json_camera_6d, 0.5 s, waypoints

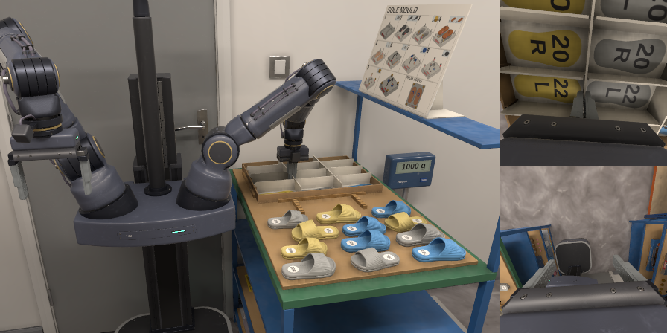R -389 47 808, 0 93 36, -98 7 -17, 110. L 158 41 1531, 0 94 35, 98 -7 18, 2. Base. Camera 642, 0 -93 -36
{"right": {"position": [-0.389, 0.047, 0.808], "rotation": [0.181, 0.358, -0.916, -0.983, 0.068, -0.168], "gripper": 0.110}, "left": {"position": [0.158, 0.041, 1.531], "rotation": [-0.194, -0.344, 0.919, 0.981, -0.068, 0.182], "gripper": 0.002}, "base": [0.000, 0.000, 0.000]}

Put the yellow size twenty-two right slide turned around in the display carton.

{"right": {"position": [-0.388, 0.047, 0.808], "rotation": [0.181, 0.357, -0.916, -0.984, 0.069, -0.167], "gripper": 0.110}, "left": {"position": [0.158, 0.038, 1.530], "rotation": [-0.194, -0.352, 0.916, 0.981, -0.067, 0.182], "gripper": 0.017}, "base": [0.000, 0.000, -0.001]}
